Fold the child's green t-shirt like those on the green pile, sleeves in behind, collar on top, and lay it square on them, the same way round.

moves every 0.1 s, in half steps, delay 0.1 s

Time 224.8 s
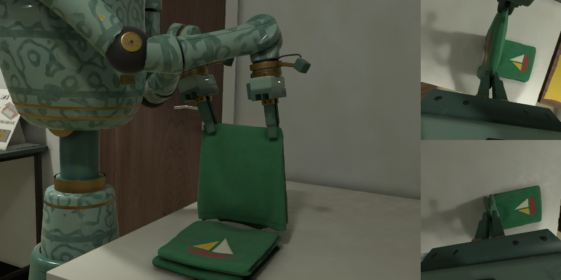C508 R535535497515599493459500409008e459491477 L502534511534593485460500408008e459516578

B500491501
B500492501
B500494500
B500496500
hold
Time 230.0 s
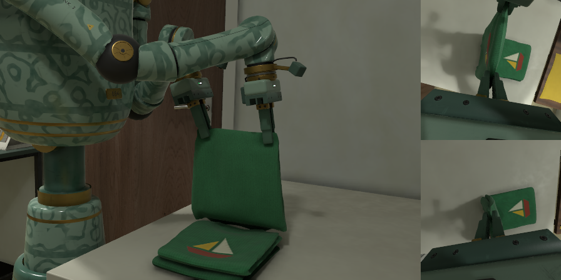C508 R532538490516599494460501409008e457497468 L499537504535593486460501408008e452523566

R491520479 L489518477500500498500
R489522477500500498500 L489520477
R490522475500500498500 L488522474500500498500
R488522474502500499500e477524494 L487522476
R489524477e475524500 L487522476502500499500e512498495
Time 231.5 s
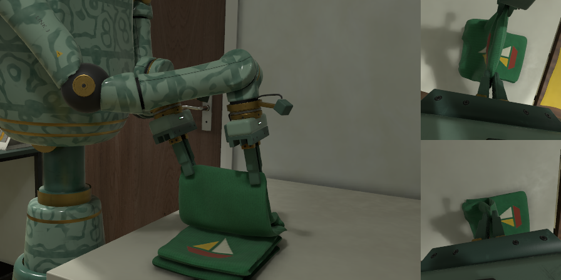C508 R525555474519598497460505408008e443509465 L492554487538592489460505408008e457522562

hold
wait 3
R500500502 L501500502 B500499500
R502500507 L504500507 B500497500
R506498510 L505500512 B499493501
R509498513 L509500514 B498490502
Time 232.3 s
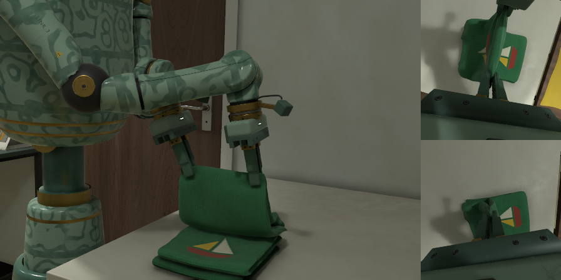C508 R525555474519598497460505408008e443509465 L492554487538592489460505408008e456522562

R509500514 L508498516 B498489502
R508498516 L508498516 B498489501
R508500516 L510500517 B499490501
R507500512 L507500512 B499492501
R504498507 L502500507 B499495500
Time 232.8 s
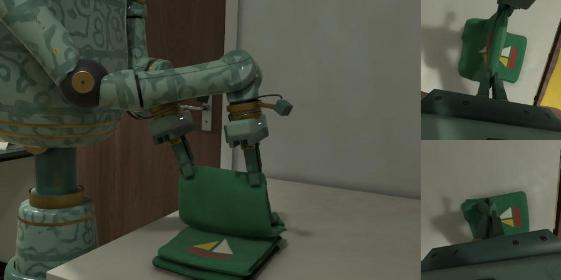C508 R525555474519598497461505408008e443507463 L492554487538592489461505408008e454522561

Le509498504
L500498502
hold
hold
hold
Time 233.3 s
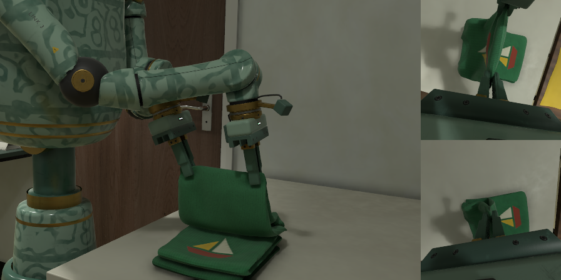C508 R525555474519598497461505408008e443506463 L492554487538592489461505408008e455522561

hold
R500500500
hold
hold
hold
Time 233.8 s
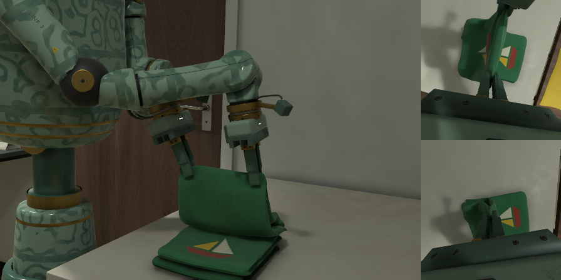C508 R525555473519598497461505408008e443506463 L491554487538592489461505408008e455522561

L500498500
R500496500e501510496 Le497510495
Re504520493 L498498500e492522492
Re505528489 Le489530487
Re507530489 Le487532485
R498500501e507530489 Le488532483
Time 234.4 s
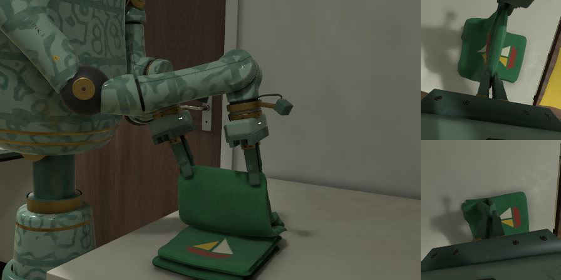C508 R525555473519598497461505408008e444512461 L491554487538592489461505408008e453528559

Re507526489 Le489528485
R500500500e506518491 L500500500e491520487
Re505508495 Le496510493
hold
hold
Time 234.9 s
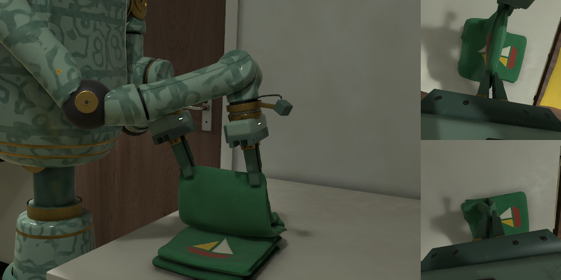C508 R525555473519598497461505408008e445516459 L492554487538592489461505408008e451533556

hold
hold
R498502500
R497506495 L497504495
R495510488 L495512488500500498500
R494516484502500499500 L492516484499500496500
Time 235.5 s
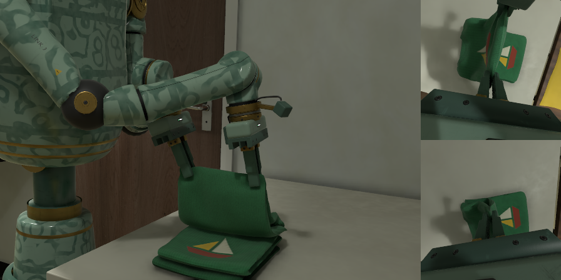C508 R524556472519598497461505408008e444517459 L491555486539592489461506408008e452533556

R492520482 L492518484499500496500
R492522482 L492522484501502496500
R492524484 L494524484499502496500
R494526484502500499500 L494526484499500496500
R493528486 L493528486501500496500
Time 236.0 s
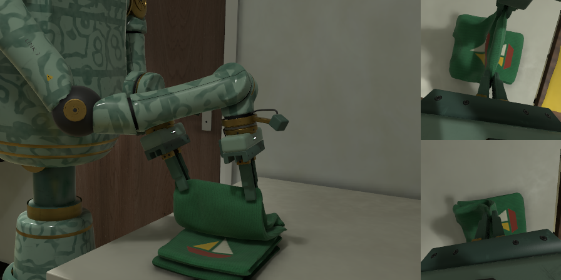C508 R522563467520598499461507408008e440520458 L489562481542590489461507408008e454532556

R493530488502500499500 L493530488501500496500
R495528488502500499500 L494528490501500496500
R496526491502500499500 L496526491501502496500e514498501
R498526493502500499500 L496526493501502496500e515498499
R497524495 L497522495501500496500
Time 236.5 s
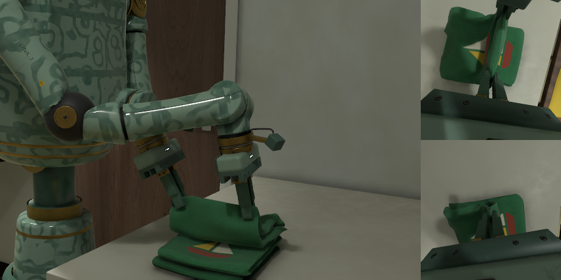C508 R521571464521598501461510409008e437522459 L488570478546588490460510409008e457532555

R497518497502500499500 L499518496
R499508498 L499510498
hold
hold
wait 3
Re500498490
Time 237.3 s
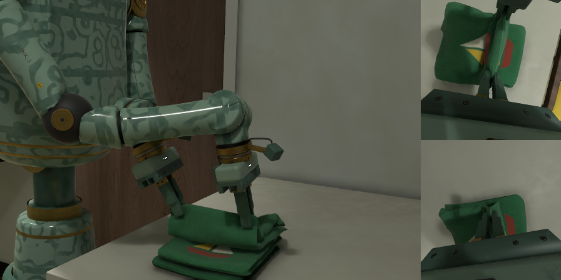C508 R520573464522598502461511409008e437523459 L487572477547588490461510409008e457532555

Re503498480
hold
hold
hold
hold
B500498500
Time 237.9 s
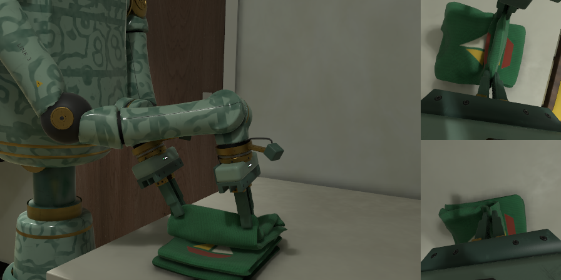C508 R521573464522598502461511409008e437522456 L487572477547588490461510409008e457532555

B500495500
B500493500
B500495500
hold
hold
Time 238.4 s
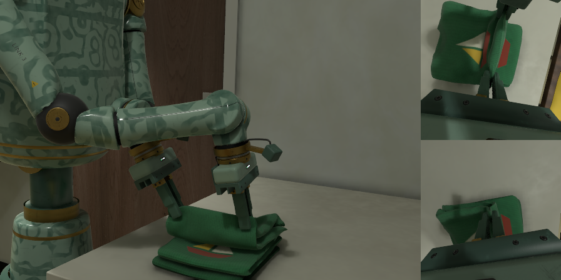C508 R520573461522598502461511409008e436522454 L486572475547588490461511409008e456532553

hold
hold
hold
hold
hold
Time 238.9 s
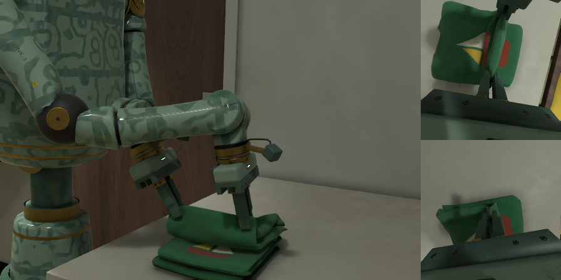C508 R520573462522598502461511409008e436522454 L487572475547588490461510409008e456532553

hold
hold
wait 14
R497500495502500499500 L497500495
R496500491e493504504 L496500491498500501500
R496500491502500499500e492504508 L494500490
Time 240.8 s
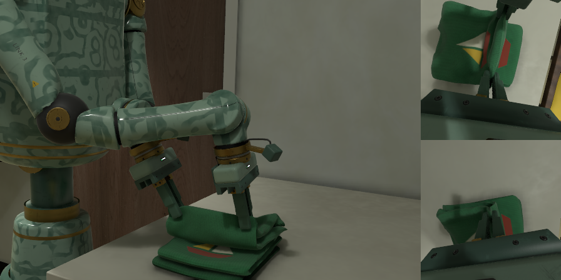C508 R519573461522597503461512409008e435523455 L486572475546588490461510409008e456531552

R496500493504500499500e493506504 L496502493498500500500
R496500491e493506502 L496502491496500499500
R496502491502500499500e493504502 L496500491496500501500
R496502491502500499500e491504502 L496500491
R494502490502500499500e493504502 L494502490498500501500
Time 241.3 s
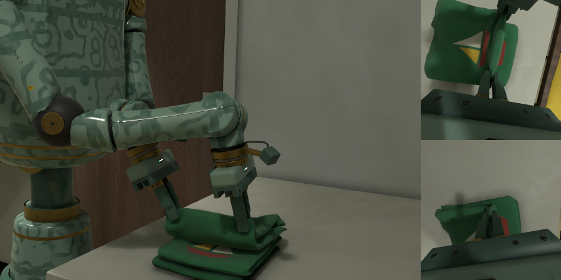C508 R518574458523597506461515409008e433524456 L485573472546588487461507408008e456531551

R496502491504500499500e493504502 L494502490
R496502491505500497500e493502502 L496502493496500501500
R496504491e493502502 L496504493
R496504491502500499500e495502503 L496504491
R496504491504500499500e495504503 L496502491498500500500
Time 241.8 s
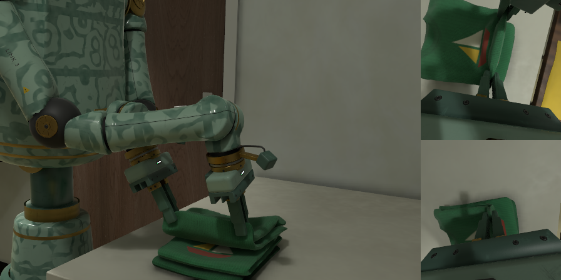C508 R517575456525596509461518410008e432525456 L484574470545588485461505408008e456531550

R496502491e495504503 L496502491496500501500
R496502493502500499500e495502503 L496502493
R496502493502500499500e495502503 L496504493498500501500
R496504491502500499500e495502503 L496504491
R496506493504500499500e495502503 L496504491496500499500
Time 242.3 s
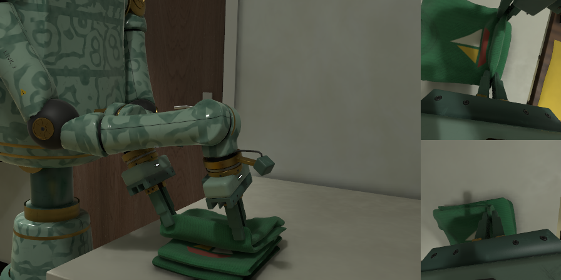C508 R516576453526596512461522410008e430526457 L483575467544588483461502408008e457530549

R496506493504500499500e495502503 L496504493
R496506493502500499500 L497506495498500501500
R498504493502500499500 L496506493
R498504493504500499500 L496506493498500501500
R498506493503500497500 L496506493496500501500
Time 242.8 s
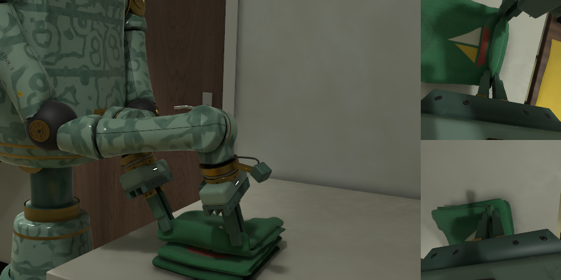C508 R515578451527595515461525411008e429526457 L482576465544588481461500408008e457530548

R498508493503500497500 L496506493
R496506493e499500506 L497506495498500500500
R496506493502500499500e501500506 L498506493
R497508495504500499500 L498506493498500501500
R497506495 L497504495
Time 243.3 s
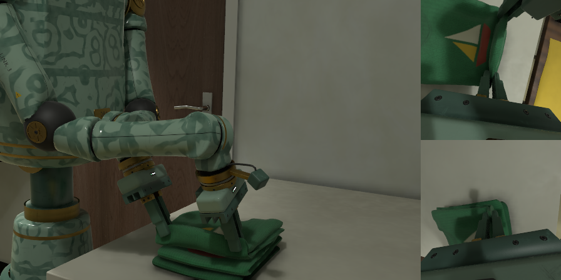C508 R514580450529594518462529412008e429527458 L481578463544587479461498408008e457530547

hold
L498500500498500500500
hold
hold
hold
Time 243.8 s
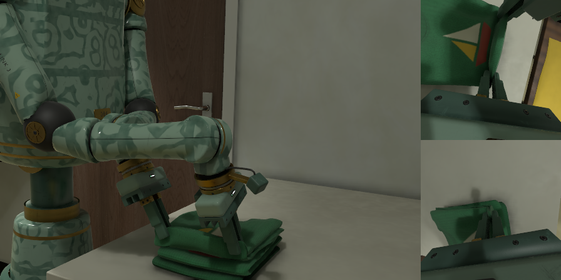C508 R514580449529594519462529412008e429527457 L481579463543587478461496408008e457530547

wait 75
R499498498500500500507 L499498498500500500507
R497498495
R497498495500500500511 L499496498500500500507
R497498495 L499496498
R499498496500500500506e501500506 L499496498500500500506
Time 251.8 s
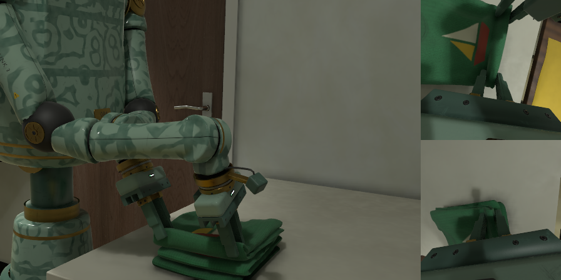C508 R514580448529594519462529412022e428527457 L481578462543587478461496408022e457530547

R497498495e502500509
R497498497500500500506 L498496500500500500505
R497498495 L498494500
R498496493500500500503 L499494498500500500504
R498494493 L498494500
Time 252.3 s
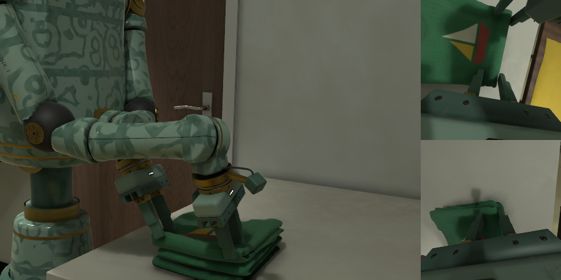C508 R513579446529594519462529412037e428527457 L480577461543587478461496408037e456530546

R497492495 L500492502
R497488495 L497488503e508500502
R496484493500500500503e500500502 L495484503500500500503e510498502
R496480493 L495480505
R497476495 L494478507
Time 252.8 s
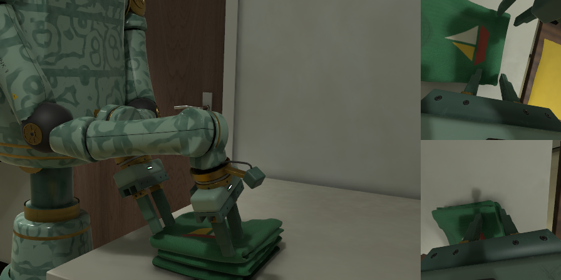C508 R512576445529594519462530412040e428527457 L480574462543587478461496408040e457530547

R498474493 L494476509
R498472493500500500504 L494474509500500500503
R499470494e505498497 L493472511
R502468492e511496505 L495470513
R502464492e511494498 L496466518
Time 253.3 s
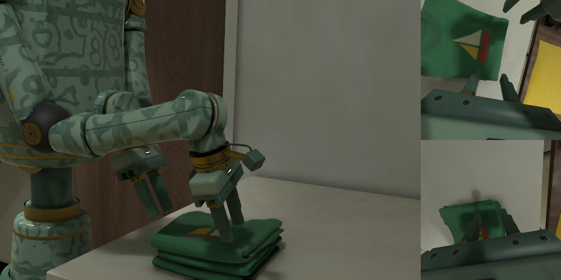C508 R512568443529594519462530412044e429527456 L478566465543587478460496408043e454531549

R501464494 L498466518
R501476496 L497480512
L499494504500500498503
hold
L500500500500500500500
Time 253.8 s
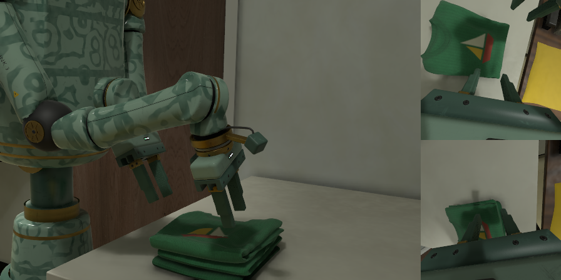C508 R512563442529594519462529412044e430526454 L478562468544587478460497408046e452532550

hold
L500498500
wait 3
R493496494500502502507 L502496507501500502505
R486492488499506504515 L507492514503500505512
R483490486499508504500 L509490521504500507500e502502507
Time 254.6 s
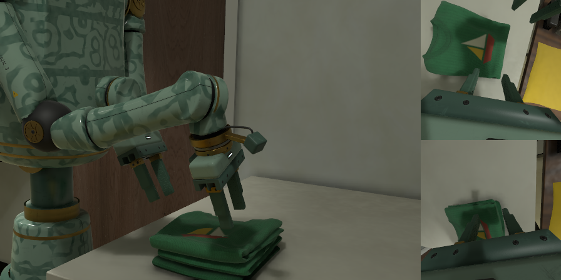C508 R511562440528594518460528413059e429526453 L479561469542588479460497408058e452532551

R481490483499510504509 L513490524504500507509
R480490481497512503500 L516486527504500509500
R478488480497512505510 L516486528506500510510
R476486480499512506500 L516486528506500510500
R475486477499512506510 L516484528505500512511e503500503
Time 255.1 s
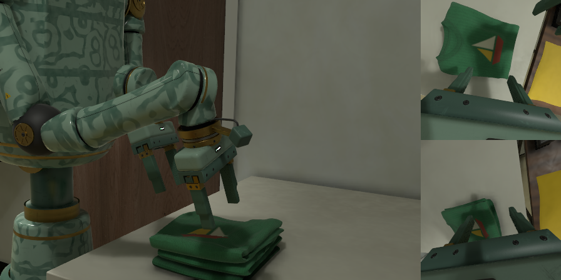C508 R505559435526596513449525418078e426528450 L483557477534592483460497408077e451532552

R475488476499512506500 L517484531505500512500e505500503
R476488478498512508509 L519484531506500510509e504500501
R476486480496512507500 L516486528506500510500e500500498
R476486478497512505508 L514486526506500510507e503498497
R478488480499512504500 L514486526506500510500e507498498
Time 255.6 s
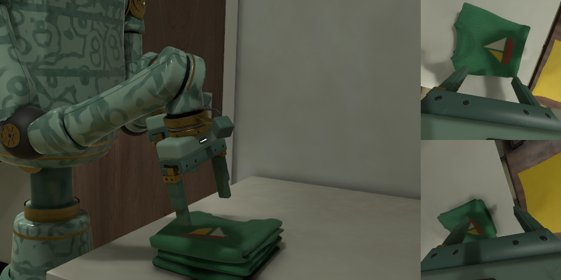C508 R498555429522597508438520424105e423528445 L488553485524596487460498408104e452532553

R479490483499510504505 L515488524504500507506e509498498
R483492486499508506500 L512490519504500507500e505500497
R487492487499508504500 L510490517e501498494
R494494492 L506494510501498502500e499500496
Le499500498
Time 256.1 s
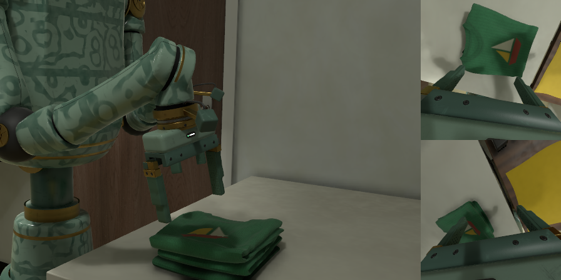C508 R494553425519598506432517429110e420528441 L491551490518598490460498408110e453532552

hold
hold
L498498500
R498490500e504492509 L498490500e500490500
R498476500e507478520 L500476500e502476500
R500462502e508464527 L500462500e502464500
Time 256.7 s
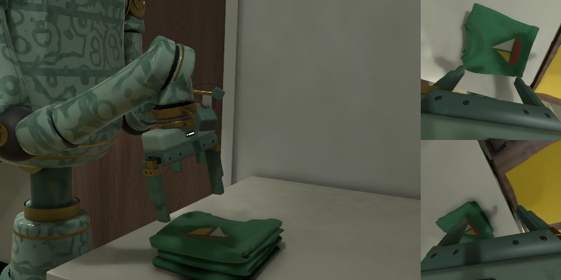C508 R494551425519598506432517428110e421526443 L491549489518598490461498408110e453530552

R500452502e511456523 L500452502e495458495
R500446500e510454517 L500448502e490456489
R500454500e508456516 L498454500e495458497
R500462500e506458520 L500460500e501458502
R498462501e506458520 L500462500e503458503
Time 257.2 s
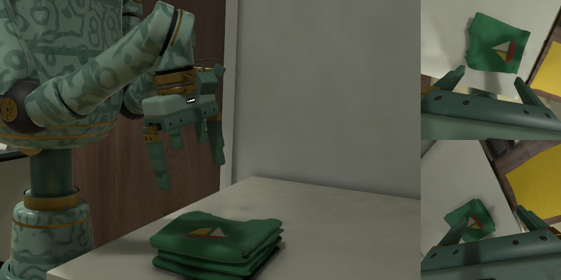C508 R494539425519598506432518429110e424514448 L491536489518598490461498408110e452518551

R500460502e506458518 L500460502e501458502
R500460500e508456518 L500460502e500460502
R500460500e509456523 L500460500e501458502
R498464500e510456527 L500464500e507458506
R500476502e511458533 L500476500e513462515
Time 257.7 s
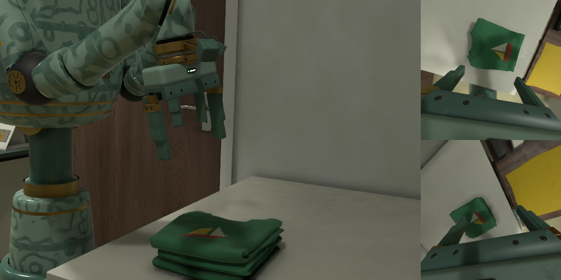C508 R494528425519598506432518428110e426502454 L491525490518598490461498408110e452506551

R500490502e510474529 Le510478511
Re507492514 L500498502
hold
R500496498
hold
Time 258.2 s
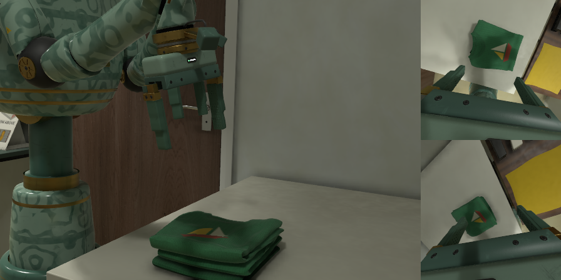C508 R494526425519598506432517429110e427498458 L491523490518598490461498408110e453503553

hold
hold
hold
hold
hold
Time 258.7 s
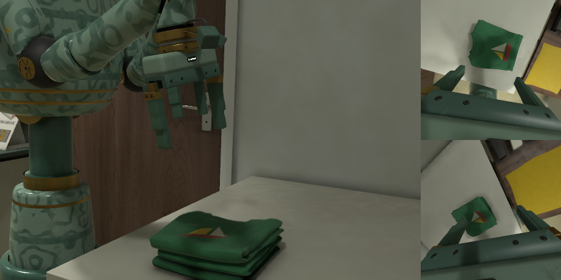C508 R494526425519598506432517428110e427498458 L491523490518598490461498408110e453503553

hold
hold
hold
hold
hold
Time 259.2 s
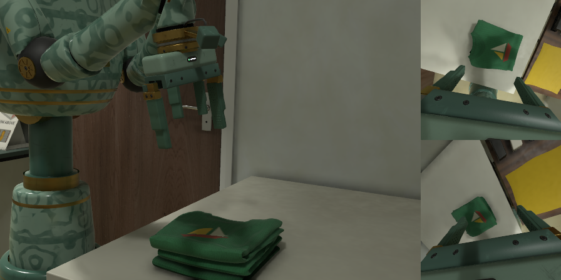C508 R494526425519598506432517428110e427498458 L491523490518598490461498408110e453503553

hold
hold
hold
hold
hold
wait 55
done
